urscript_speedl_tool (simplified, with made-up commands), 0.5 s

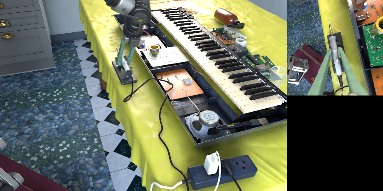R -74 530 857, -24 92 32, 94 14 32, 15. Camera 584, 1 64 77, 100 -1 0

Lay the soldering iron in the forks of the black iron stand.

speedl(in_tool([-0.003, 0.002, 0.004, 0.00, 0.00, 0.00]), a=5)
rq_move(255)
